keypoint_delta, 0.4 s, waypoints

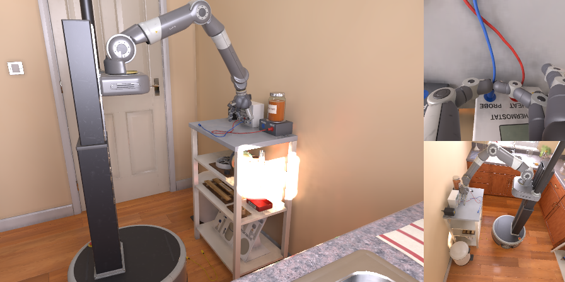R 184 396 1647, 13 96 24, -57 -12 82, 0, tips 0 -14 159, 30 95 176, 0 8 160, -30 94 176. Base. Camera 1292, 0 30 95, 100 1 0

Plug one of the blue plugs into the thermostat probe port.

R513497507503498504503498504t500509493i500499500m500487493r500501500 B500500500
